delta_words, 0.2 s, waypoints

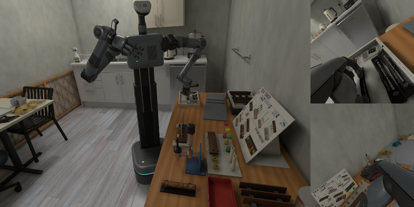R -99 114 976, 80 55 24, 27 2 -96, 96, tips 17 -13 122, 29 106 123, 6 107 125, -18 107 121. L 267 653 1557, 1 100 0, -1 0 -100, 26, tips 17 -17 107, 27 -75 108, 6 -44 75, -13 -40 67. Base. Camera 662, -3 41 91, 100 6 0

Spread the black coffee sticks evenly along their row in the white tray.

R right 0t500500500 L left 13 down 1 away 2 tipaway 0 open 1t500500500i500499501m500500500r500500500 B500500500
